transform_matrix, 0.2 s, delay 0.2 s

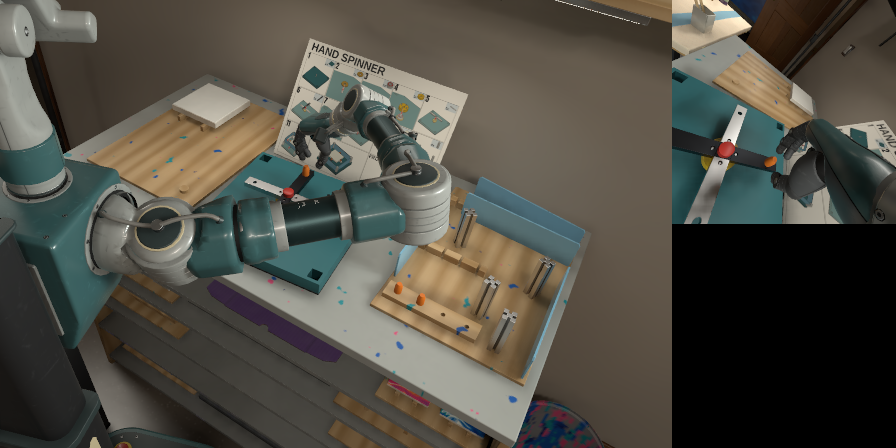R 547 -260 988, 10 5 -99, 50 86 9, 26, tips 14 26 125, 24 67 125, 7 67 125, -10 40 66, -21 39 59. Base. Camera -406 -443 1708, 72 9 -68, 20 -98 9
matrix: -0.862 0.496 0.102 0.547 0.502 0.864 0.045 -0.260 -0.066 0.090 -0.994 0.988; gripper: 0.026; thumb: 0.014 0.026 0.125; index: 0.024 0.067 0.125; middle: 0.007 0.067 0.125; ring: -0.010 0.040 0.066; little: -0.021 0.039 0.059
base: 0.000 0.000 0.000

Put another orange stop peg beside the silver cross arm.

matrix: -0.851 0.521 0.069 0.482 0.524 0.851 0.028 -0.332 -0.044 0.060 -0.997 0.999; little: -0.021 0.040 0.059
